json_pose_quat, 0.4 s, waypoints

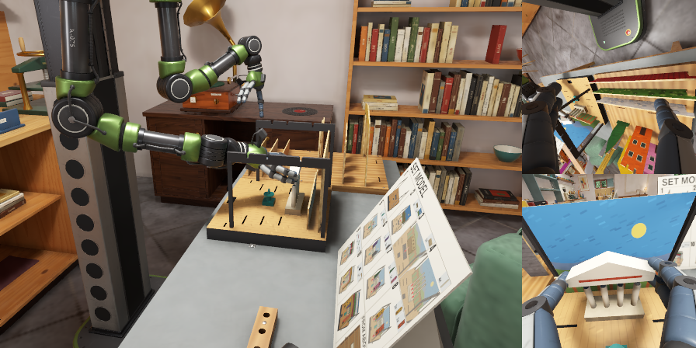R 539 -60 127, 96 -1 -28, -1 -100 2, 105, tips 0 -61 146, 12 62 147, -12 60 147. L 318 379 201, 0 -56 -83, 36 77 -52, 126, tips 0 75 146, 12 -74 147, -12 -75 147. Base. Camera 658 -1084 529, -19 91 -38, 98 20 0
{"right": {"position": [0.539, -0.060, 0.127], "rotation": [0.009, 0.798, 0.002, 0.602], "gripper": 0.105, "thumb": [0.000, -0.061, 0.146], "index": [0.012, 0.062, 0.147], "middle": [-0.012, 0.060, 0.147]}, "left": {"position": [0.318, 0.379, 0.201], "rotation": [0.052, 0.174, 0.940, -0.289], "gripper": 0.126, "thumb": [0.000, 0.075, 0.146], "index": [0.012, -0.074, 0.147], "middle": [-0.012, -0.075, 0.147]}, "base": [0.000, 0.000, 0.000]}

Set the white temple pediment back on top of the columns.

{"right": {"position": [0.540, -0.060, 0.112], "rotation": [0.005, 0.781, -0.006, 0.624], "gripper": 0.090, "thumb": [0.000, -0.045, 0.148], "index": [0.012, 0.047, 0.149], "middle": [-0.012, 0.051, 0.148]}, "left": {"middle": [-0.012, -0.074, 0.147]}}
